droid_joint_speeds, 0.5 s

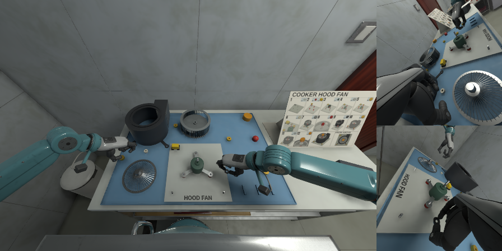R joints 41 62 -71 126 49 -43 7, 346 -169 860, 0 0 -100, 54 84 0, 5, tips 18 32 107, 18 60 108, 6 43 65. L joints 13 61 -21 117 71 -57 -20, 398 273 902, 0 0 -100, -63 78 0, 16, tips 17 -25 107, 17 -69 108, 6 -44 74. Torso joints 350. Base. Head 0 49. Camera 132 0 1403, 66 0 -75, 0 -100 0

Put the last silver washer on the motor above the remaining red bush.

[0.30, -0.81, 0.02, -0.59, 0.03, -0.34, 0.01, 1.00, -0.002, 0.000, 0.002, 0.000, 0.000, 0.000, 0.000, 0.002, 0.001, 0.00, 0.00, 0.00, 0.00, 0.00, 0.00, 0.00, 0.83, 0.000, 0.000, 0.000, 0.000, 0.000, 0.000, 0.000, 0.000, 0.000, 0.000, 0.000, 0.000, 0.000, 0.00, 0.00]
